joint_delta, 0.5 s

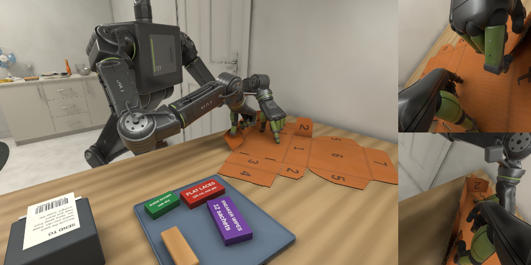R joints 44 28 -54 107 64 -73 -18, 411 -11 42, 1 1 -100, 21 98 1, 26, tips 16 19 106, 16 75 108, 6 44 74, -10 40 66, -21 39 60. L joints 30 18 -29 99 39 -76 -17, 508 79 12, 9 2 -100, -64 77 -4, 75, tips 15 17 119, 15 -102 125, 6 -44 74, -10 -40 66, -22 -39 60. Torso joints 373. Base. Camera 610 -737 349, -42 83 -38, 90 44 -3

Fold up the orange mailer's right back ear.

R571493535457567450481499t500500500i500500499m500500500r500500500l501500500 L495499490478493497496485t502499501i503511502r500500500l501500499
